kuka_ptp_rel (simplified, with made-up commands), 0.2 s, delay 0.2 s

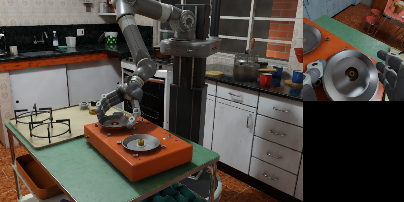R joints 34 70 43 109 38 -58 40, 758 3 123, 79 -9 -61, 2 -99 17, 119, tips 0 -77 176, 30 64 179, 0 65 178, -30 74 178. Torso joints 942. Base. Camera 1651 639 545, -84 -44 -31, -47 88 1

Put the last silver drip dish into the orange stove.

PTP_REL {A1 -0.10, A2 0.64, A3 -0.25, A4 -0.34, A5 -0.50, A6 -0.18, A7 0.27}
GRIP(103.0)
SET_thumb({thumb_x 0.0, thumb_y 1.7, thumb_z 0.0})
